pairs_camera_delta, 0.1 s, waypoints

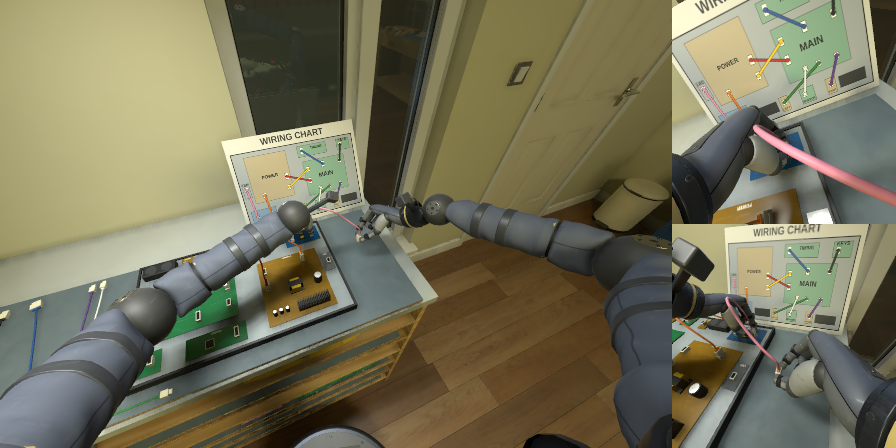R 71 31 716, -60 71 38, -37 -66 65, 1, tips 14 36 125, 16 60 126, 6 45 66, -10 42 59, -22 40 54. L -80 17 773, 24 55 80, 46 66 -60, 0, tips 14 -36 123, 16 -57 125, 7 -45 63, -10 -43 56, -22 -42 51. Base. Camera 626, 0 -70 -71

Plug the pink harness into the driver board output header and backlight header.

R: position x=+0 y=-1 z=+2 rotation rx=+0.0 ry=+0.2 rz=-0.2 grip=-1 thumb thumb_x=+2 thumb_y=+6 thumb_z=-2 index index_x=+1 index_y=-6 index_z=-2 middle middle_x=+0 middle_y=+0 middle_z=+0 ring ring_x=+0 ring_y=+0 ring_z=+0 little little_x=+0 little_y=+0 little_z=+0 | L: position x=+2 y=+13 z=+9 rotation rx=+3.4 ry=-1.3 rz=+1.3 grip=+1 thumb thumb_x=+5 thumb_y=-35 thumb_z=-18 index index_x=+7 index_y=+36 index_z=-21 middle middle_x=+0 middle_y=+0 middle_z=+0 ring ring_x=+0 ring_y=+0 ring_z=+0 little little_x=+0 little_y=+0 little_z=-1 | base forward=+0 left=+0 turn_left=+0.0
